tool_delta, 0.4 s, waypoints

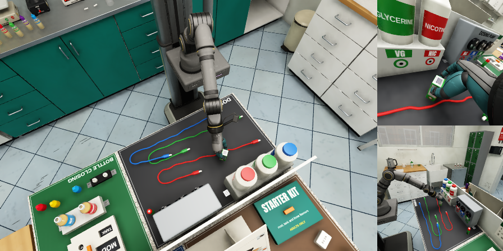R 100 834 283, 40 91 -14, -33 0 -94, 11, tips 13 23 104, 13 58 105, 5 37 58. Base. Camera 899, -6 89 45, 100 6 0

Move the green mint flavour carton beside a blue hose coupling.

R505499488500500500489t500506499i500495499m500500496 B500500500
